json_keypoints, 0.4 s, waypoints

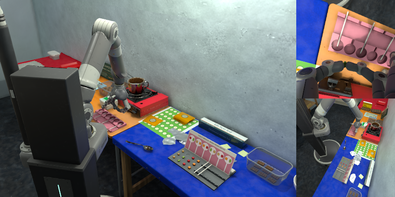R 567 -28 87, 2 5 -100, 36 93 6, 3, tips 0 -16 158, 30 115 165, 0 10 160, -30 119 162. Base. Camera -798 -481 917, 87 17 -46, 18 -98 -1
{"arm": {"points": [564.8, -34.3, 206.6, 562.9, -38.4, 86.1, 571.2, -17.0, 87.4], "thumb": [0.0, -15.8, 158.0], "index": [30.3, 114.5, 165.5], "middle": [0.0, 10.5, 160.3], "ring": [-30.3, 118.6, 162.4]}, "base": [0.0, 0.0, 0.000]}

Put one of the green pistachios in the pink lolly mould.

{"arm": {"points": [635.4, 86.8, 185.0, 634.3, 84.9, 64.6, 642.6, 103.0, 65.9], "thumb": [0.0, -14.7, 157.3], "middle": [0.0, 7.4, 158.7], "ring": [-30.3, 119.1, 161.7]}}
